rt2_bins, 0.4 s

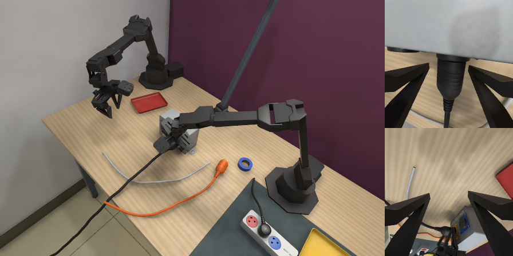R 465 -196 153, -12 15 -98, -82 -57 2, 60. L 329 26 72, -10 -32 -94, -14 94 -31, 62. Camera 729 463 778, -53 -46 -72, -74 67 12

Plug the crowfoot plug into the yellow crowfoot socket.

0 128 128 128 128 128 128 23 135 141 165 144 121 127 15
